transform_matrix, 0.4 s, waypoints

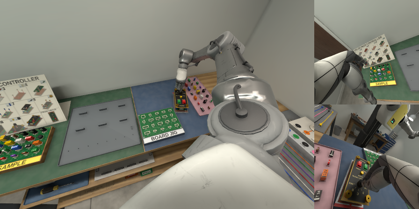R 497 -583 89, -4 6 -100, -56 82 7, 0, tips 17 43 134, 18 55 136, 7 47 76, -11 44 68. L 579 344 417, 0 0 -100, -100 0 0, 104, tips 9 10 133, 25 -112 135, 6 -113 135, -11 -113 131. Base. Head -39 48. Camera 116 -51 643, 51 -42 -75, -63 -77 0
right matrix: -0.826 -0.563 -0.038 0.497 -0.564 0.823 0.062 -0.583 -0.004 0.072 -0.997 0.089; gripper: 0.000; thumb: 0.017 0.043 0.134; index: 0.018 0.055 0.136; middle: 0.007 0.047 0.076; ring: -0.011 0.044 0.068
left matrix: 0.001 -1.000 -0.003 0.579 -1.000 -0.001 0.000 0.344 0.000 0.003 -1.000 0.417; gripper: 0.104; thumb: 0.009 0.010 0.133; index: 0.025 -0.112 0.135; middle: 0.006 -0.113 0.135; ring: -0.011 -0.113 0.131
base: 0.000 0.000 0.000
head: -0.686 0.844

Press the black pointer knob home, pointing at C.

right matrix: -0.826 -0.563 -0.038 0.496 -0.564 0.823 0.062 -0.583 -0.004 0.072 -0.997 0.086; thumb: 0.018 0.047 0.133; index: 0.018 0.051 0.134; middle: 0.007 0.047 0.074; ring: -0.011 0.044 0.066
left matrix: 0.001 -1.000 -0.003 0.579 -1.000 -0.001 -0.001 0.344 0.001 0.003 -1.000 0.417
head: -0.684 0.844
